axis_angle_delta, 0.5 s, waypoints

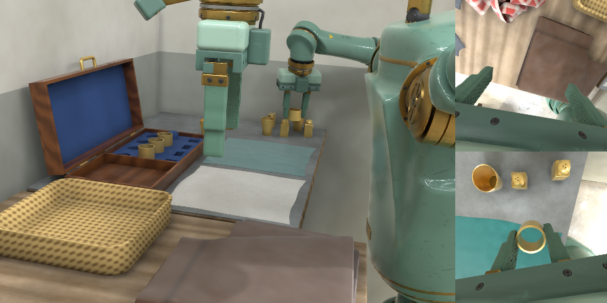R 322 -494 91, 4 -17 -99, -97 -25 1, 38. L 396 385 259, 0 0 -100, 0 -100 0, 110. Base. Camera 317 954 411, 12 -95 -29, -99 -14 5

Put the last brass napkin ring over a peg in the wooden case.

right position: 18.7 7.5 0.1; rotation: -0.04 0.16 -0.99 1.7; gripper: 3.3
left position: 0.0 0.0 0.0
base: 0.0 0.0 0.0
